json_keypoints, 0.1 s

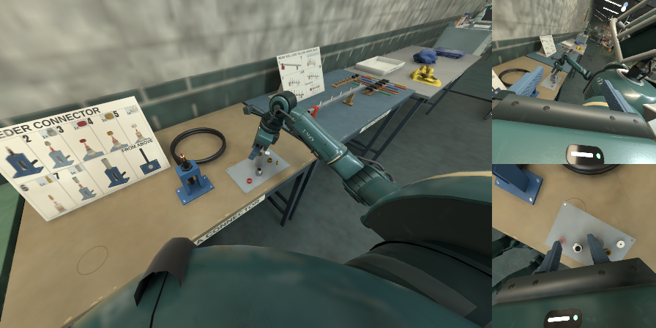R 520 -214 127, 22 30 -93, 83 -56 2, 49. L 168 252 498, 45 -89 -7, -89 -45 9, 110. Base. Head -21 47. Camera 104 -28 537, 64 -24 -73, -35 -94 0
{"right": {"points": [493.1, -250.1, 238.7, 491.0, -194.8, 126.8, 548.2, -233.6, 127.8]}, "left": {"points": [114.1, 359.3, 506.0, 110.0, 222.9, 503.4, 225.4, 281.6, 491.7]}, "base": [0.0, 0.0, 0.000], "head": [-0.359, 0.812]}

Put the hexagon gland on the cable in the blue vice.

{"right": {"points": [480.2, -254.3, 234.6, 491.1, -194.8, 125.3, 543.1, -240.5, 127.5]}, "left": {"points": [114.1, 359.2, 506.0, 110.0, 222.8, 503.3, 225.4, 281.6, 491.7]}, "head": [-0.358, 0.812]}
